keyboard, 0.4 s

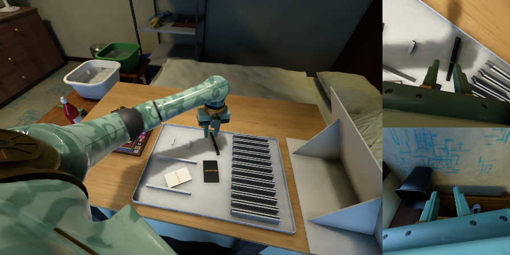R 313 905 -397, 38 91 -18, 4 18 98, 30. L 77 517 466, -1 100 0, 99 1 15, 28. Base. Head 39 46. Camera 1360, 0 72 70, 100 0 0

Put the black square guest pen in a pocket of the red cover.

L> d15 f2 s7 q2
